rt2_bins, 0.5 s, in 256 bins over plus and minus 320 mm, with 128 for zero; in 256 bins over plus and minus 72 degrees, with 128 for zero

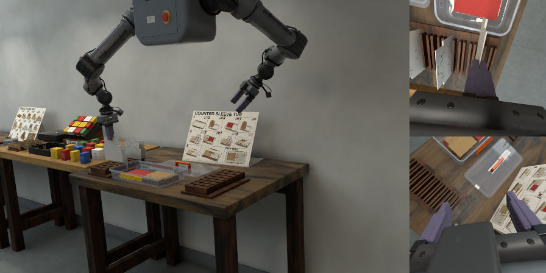R 389 71 1141, -39 56 -73, 53 79 32, 94. L 15 606 999, 6 1 -100, -99 -13 -6, 0. Base. Camera -1108 -1337 1398, 66 73 -19, 73 -68 -6

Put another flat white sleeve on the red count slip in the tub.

0 128 128 128 128 128 128 0 135 80 120 136 79 125 255 128 128 128
